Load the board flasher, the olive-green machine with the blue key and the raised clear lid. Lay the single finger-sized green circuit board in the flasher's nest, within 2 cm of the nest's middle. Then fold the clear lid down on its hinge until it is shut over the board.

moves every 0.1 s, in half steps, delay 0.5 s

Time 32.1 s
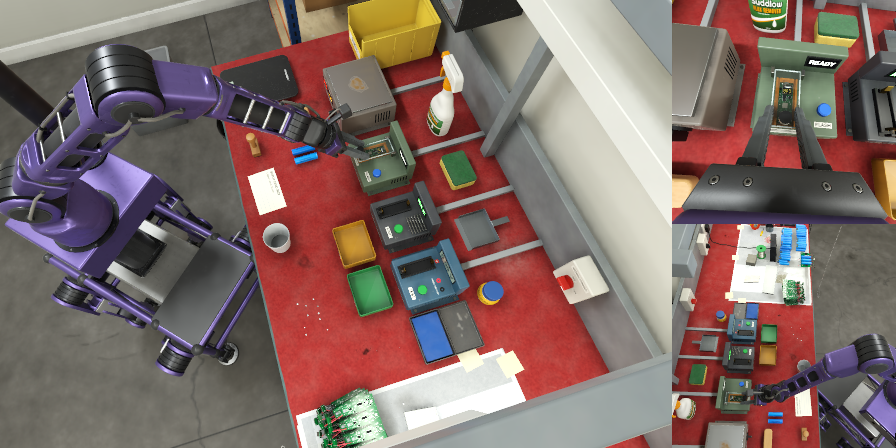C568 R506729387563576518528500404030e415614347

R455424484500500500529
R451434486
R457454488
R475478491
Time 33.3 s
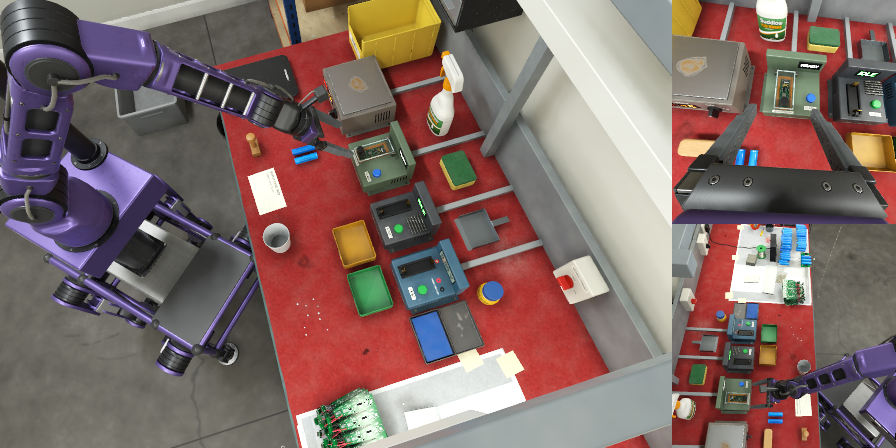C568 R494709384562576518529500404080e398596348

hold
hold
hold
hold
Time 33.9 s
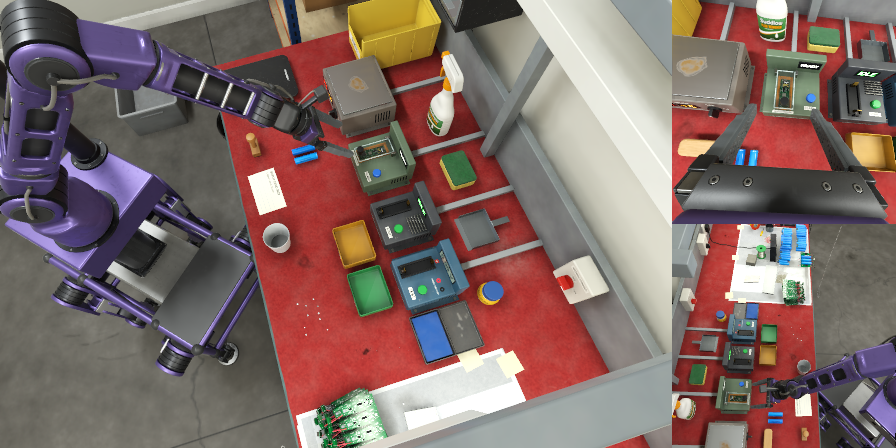C568 R494709384562576518529500404080e398596348

done
